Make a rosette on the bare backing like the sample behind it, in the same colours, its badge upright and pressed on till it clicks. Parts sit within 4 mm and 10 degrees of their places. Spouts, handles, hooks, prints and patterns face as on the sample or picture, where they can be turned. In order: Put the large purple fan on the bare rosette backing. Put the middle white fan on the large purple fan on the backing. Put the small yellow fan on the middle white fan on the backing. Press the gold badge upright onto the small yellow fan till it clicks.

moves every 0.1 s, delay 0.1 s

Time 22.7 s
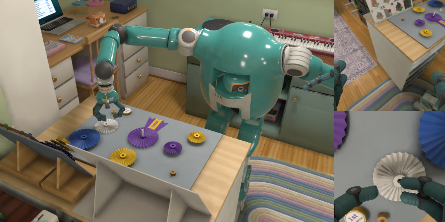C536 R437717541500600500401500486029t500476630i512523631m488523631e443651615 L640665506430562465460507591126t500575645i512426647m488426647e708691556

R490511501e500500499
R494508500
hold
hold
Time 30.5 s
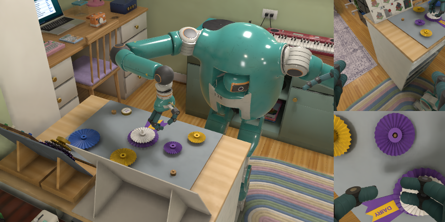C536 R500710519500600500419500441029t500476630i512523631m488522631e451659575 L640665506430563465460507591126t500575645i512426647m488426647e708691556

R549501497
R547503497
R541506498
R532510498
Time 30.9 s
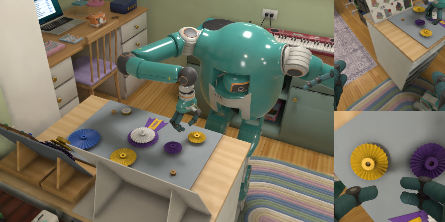C536 R523711517500600500419500441029t500476630i512523631m488522631e462662558 L640665506431563465460507591126t500575645i512426647m488426647e708691556

R520514499
R511516500e506506495
R504511500
hold
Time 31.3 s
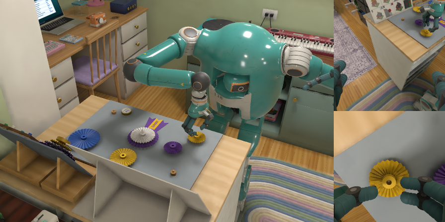C536 R531716517500600500419500442029t500476630i512523631m488522631e466665554 L640665506430562464460507591126t500575645i512426647m488426647e708691556

hold
hold
R498504501
R497508502
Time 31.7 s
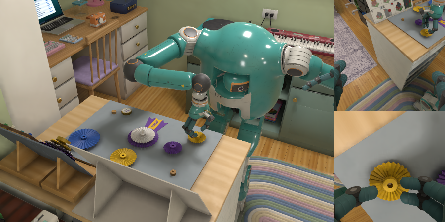C536 R531717517500600500419500442029t500476630i512523631m488522631e466665554 L640665506430562464460507591126t500575645i512426647m488426647e708691556

R498509501
R499508500
R500507500
R500505500t500506500i500495500m500495500
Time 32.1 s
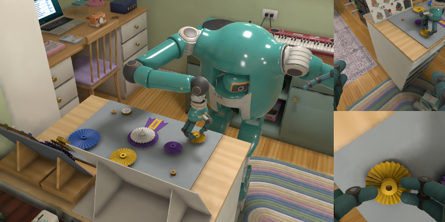C536 R530721517500600500419500442029t500476630i512523631m488522631e465667555 L640665506430562464460507591126t500575645i512426647m488426647e708691556

R500503500t500512500i500488500m500488500
R500502500t500504499i500498499m500498499
Rt500501500i500497500m500497500
Rt500497499i500499499m500499499
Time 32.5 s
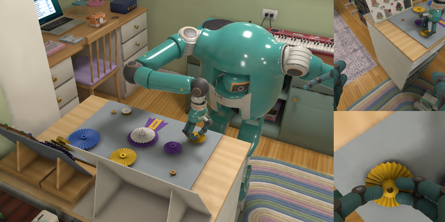C536 R530722517500600500419500441017t500482629i512516631m488516631e465668555 L640665506430562464460507591126t500575645i512426647m488426647e708691556

Rt500501499i500495499m500496499
Rt500502498i500495498m500495498
Rt500504498i500495498
Rm500496499
R500499500t500504499m500496499
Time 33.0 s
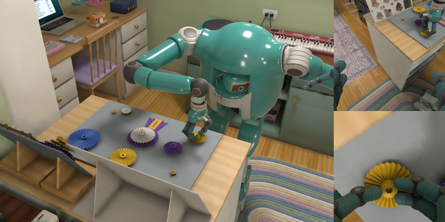C536 R530722517500600500419500442015t500482628i512514630m488514630e465668555 L640665506430562465460507591126t500575645i512426647m488426647e708691556

R500494500i500496499
R500488500t500505498i500495498m500495498
R497478500
R492472500
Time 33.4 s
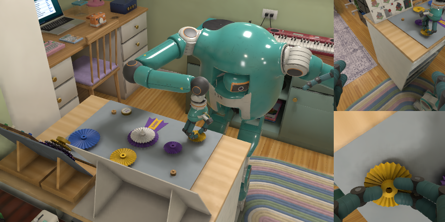C536 R530718517500600500419500442014t500482629i512513631m488514631e465665555 L640665506430563465460507591126t500575645i512426647m488426647e708691556

R477474501
R461482502
R451491503
R449497503
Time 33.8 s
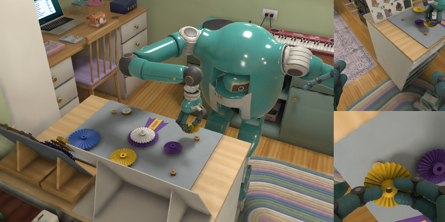C536 R521709518500600500419500442014t500482629i512513631m488514631e460661561 L640665506430562465460507591126t500575645i512426647m488426647e708691556

R449500502m500494497
R449500502i500494497
R449500502t500506497
R450500502e488492529
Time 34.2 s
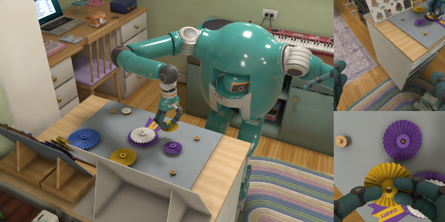C536 R499708519501600500419500442014t500482629i512513631m488513631e451659576 L640665506430562465460507591126t500575645i512426647m488426647e708691557

R453501502e491492525
R460502502
R472506502500500501500
R484509501
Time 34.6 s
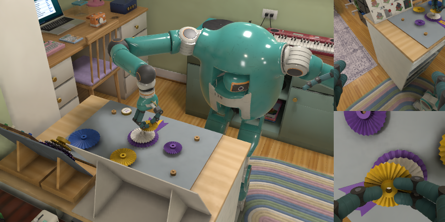C536 R479709520501600500419501442014t500482629i512513631m488513631e446656587 L640665506430562464460507591126t500575645i512426647m488426647e708691557

R493507500
hold
hold
hold
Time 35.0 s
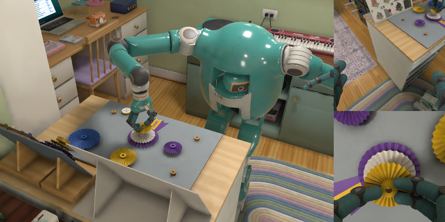C536 R475711520500600500419500442014t500482629i512513631m488513631e446657589 L640665506430562464460507591126t500575645i512426647m488426647e708691557

R500501500
R499503500
R499504500
R500505500
R500505500
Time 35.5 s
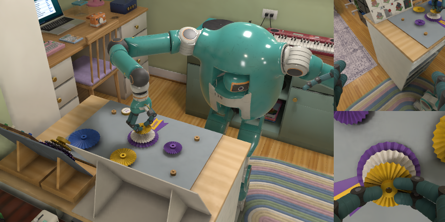C536 R475713520500600500419500442014t500482629i512513631m488513631e446658589 L640665506430563465460507591126t500575645i512426647m488426647e708691557

R500505500
R500505500
R500505500
R500505500
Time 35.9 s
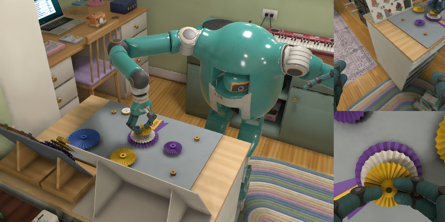C536 R475715520500600500419500442014t500482629i512513631m488513631e446659589 L640665506430563465460507591126t500575645i512426647m488426647e708691557

R500505500
R500505500
R500505500
R500504500t500503499i500497499m500496498
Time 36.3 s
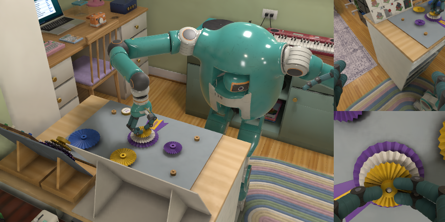C536 R475717520500600500419500442014t500482629i512513631m488513631e446659589 L640665506430563465460507591126t500575645i512426647m488426647e708691557

Rt500499500i500499500m500499500
Rt500498500i500502500m500502500
Rt500497500i500503500m500503500
Rt500496500i500505500m500505500
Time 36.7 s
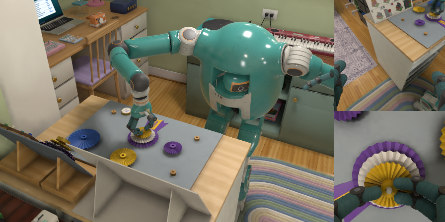C536 R475718520500600500419500442017t500480629i512514631m488515631e446660589 L640665506430562465460507591126t500575645i512426647m488426647e708691557

Rt500495500i500508500m500508500
Rt500497500
hold
hold
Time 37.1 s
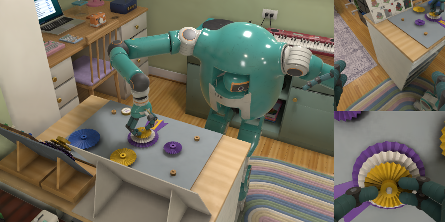C536 R475718520500600500419500442028t500476629i512521631m488521631e446660589 L640665506430562465460507591126t500575645i512426647m488426647e708691557

hold
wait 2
R500489501t500497501i500504500m500504500
R498480505500499500500t500489503i500512503m500512503
R491479519500495500500
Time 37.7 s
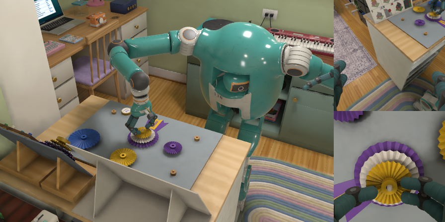C536 R475715520500600500419500441032t500475629i512524631m488524631e446659590 L640665506430563465460507591126t500575645i512426647m488426647e708691557

R485485535500490500500i500508502m500508502
R480492545500488500500
R478498549501487500500
R477501550501486500500
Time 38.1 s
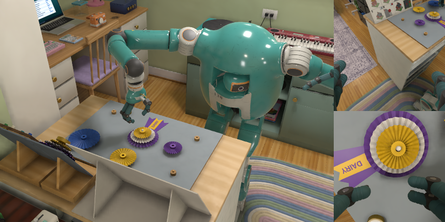C536 R467710538500600500430500429051t500465632i512534633m488534633e443650610 L640665506430562465460507591126t500575645i512426647m488426647e708691557

R477501550500486500500
R478503548500485500500
R480505545501484500500
R483512537501489500500
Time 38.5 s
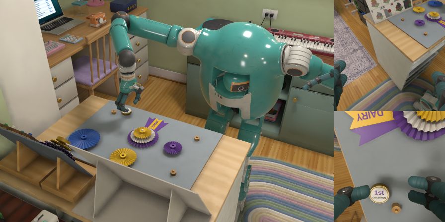C536 R457711559500600500447500415052t500465632i512534633m488534633e449637632 L640665506430562465460507591126t500575645i512426647m488426647e708691557

R487518527500495500500
R493521515
R497521507
R499514502501500500500
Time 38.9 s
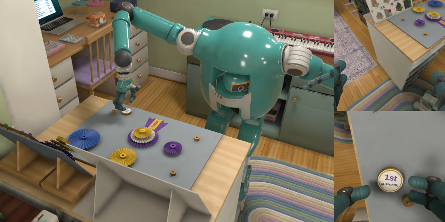C536 R454718567500600500451500413052t500465632i512534633m488534633e452633637 L640665506430562464460507591126t500575645i512426647m488426647e708691557

hold
hold
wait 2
R499505498
R498509497
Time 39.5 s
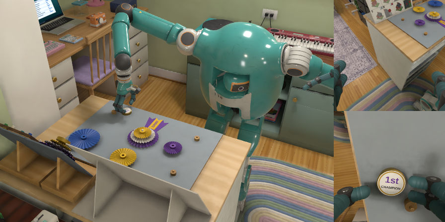C536 R454720567500600500451500413052t500465632i512534633m488534633e451634636 L640665506430563465460507591126t500575645i512426647m488426647e708691557

R499510498
R500509500
R500507500
R500505500
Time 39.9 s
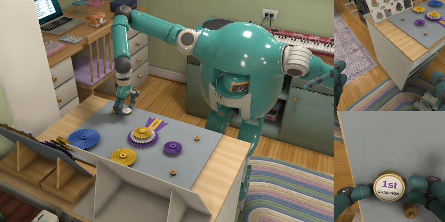C536 R453724566500600500451501413052t500465632i512534633m488534633e450636635 L640665506430563465460507591126t500575645i512426647m488426647e708691557

R500503500
R500502500
hold
hold
